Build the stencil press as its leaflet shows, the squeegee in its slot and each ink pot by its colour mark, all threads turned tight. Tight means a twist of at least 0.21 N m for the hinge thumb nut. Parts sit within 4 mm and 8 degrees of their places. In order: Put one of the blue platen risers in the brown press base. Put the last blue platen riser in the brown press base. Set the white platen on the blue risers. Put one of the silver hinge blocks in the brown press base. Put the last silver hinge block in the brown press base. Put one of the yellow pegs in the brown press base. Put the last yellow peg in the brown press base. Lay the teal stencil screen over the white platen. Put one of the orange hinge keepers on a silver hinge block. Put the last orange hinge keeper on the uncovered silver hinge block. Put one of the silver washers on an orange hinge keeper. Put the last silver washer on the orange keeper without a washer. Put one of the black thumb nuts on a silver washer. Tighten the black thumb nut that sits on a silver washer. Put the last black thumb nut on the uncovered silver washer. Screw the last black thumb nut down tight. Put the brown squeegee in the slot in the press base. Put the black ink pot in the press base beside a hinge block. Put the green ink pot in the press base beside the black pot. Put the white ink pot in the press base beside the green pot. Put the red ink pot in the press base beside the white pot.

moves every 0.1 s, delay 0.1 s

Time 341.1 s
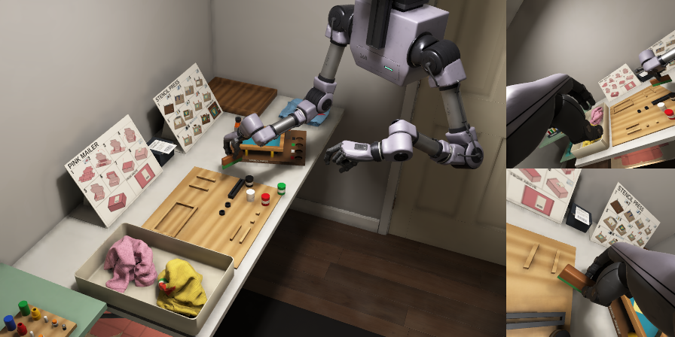C536 R484828721499600499431500572011t515533624i522559625m505559625r488541556l473539552e575770741 L574759608448584512582554480040t515481624i523426626m505426625r489460566l473462559e688760626

R524491566500515499500
R526497569501516500500
R525499569501516500500
R524500567501516499500
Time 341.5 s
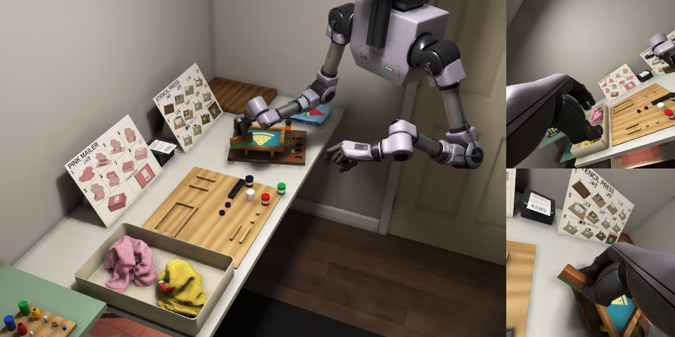C536 R493820746500600499448500585011t515533624i522559625m505559625r488542556l472539551e581770764 L574759608448584513582554480040t515481624i523426626m505426625r489460566l473462559e688760626

R524500568501516499500
R525499568500516499500
R525499568500515500500
R525499568500515500500
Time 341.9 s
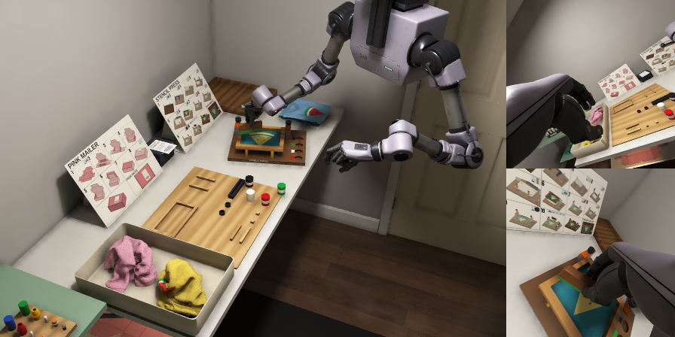C536 R505820777500600500471500596011t515533624i522559625m505559625r488542556l472539551e584760792 L574759608448584513582554480040t515481624i523426626m505426625r489460566l473462559e688760626

R525502567500515499500
R524505565500515499500
R520516557500515499500
R515532543500514499500
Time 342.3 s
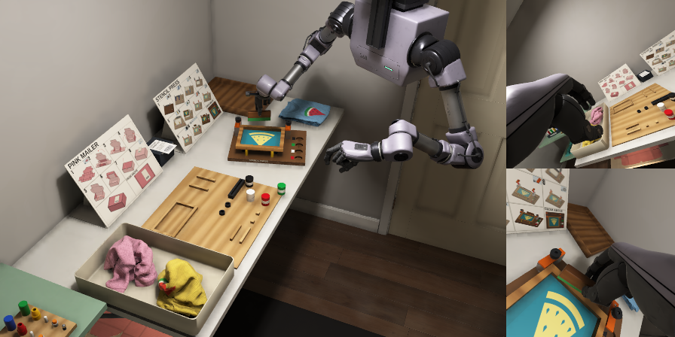C536 R515821805500600500493500600011t515533624i522559625m505559625r488542556l472539551e580736818 L574759609448584513582554480040t515481624i523426626m505426625r489460566l473462559e688760626

R510540525500512500500
R506537510501508500500
R502526503501504500500
R500512499
